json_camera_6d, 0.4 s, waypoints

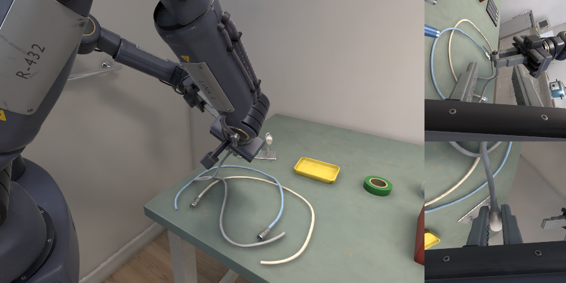R 51 18 650, -2 29 96, -79 -59 16, 15. L 8 -92 753, 53 58 -61, -32 -53 -78, 44. Camera 430, -2 -89 -46
{"right": {"position": [0.051, 0.018, 0.650], "rotation": [-0.616, 0.752, -0.237, -0.788, -0.593, 0.164], "gripper": 0.015}, "left": {"position": [0.008, -0.092, 0.753], "rotation": [0.785, -0.612, 0.096, -0.319, -0.533, -0.783], "gripper": 0.044}}

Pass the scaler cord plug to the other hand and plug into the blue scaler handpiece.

{"right": {"position": [0.066, 0.017, 0.676], "rotation": [-0.466, 0.756, -0.459, -0.885, -0.404, 0.232], "gripper": 0.000}, "left": {"position": [-0.009, -0.114, 0.794], "rotation": [0.776, -0.626, 0.082, -0.335, -0.518, -0.787], "gripper": 0.044}}
